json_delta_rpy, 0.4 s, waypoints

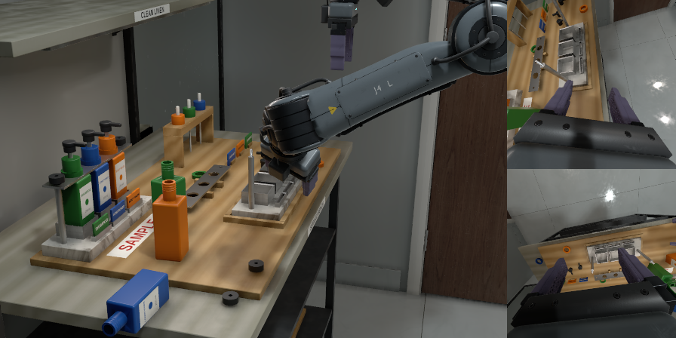R 270 -173 316, 0 0 -100, 0 100 0, 94. L 309 115 145, 13 -69 -71, -91 20 -36, 67. Base. Camera 45 1243 580, 27 -90 -34, -96 -29 0

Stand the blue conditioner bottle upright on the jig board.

{"right": {"position": {"x": 0.1, "y": 0.0, "z": 0.0}}, "left": {"position": {"x": -39.6, "y": 5.8, "z": -44.1}, "rotation": {"roll": -0.1, "pitch": 21.3, "yaw": 7.0}}}
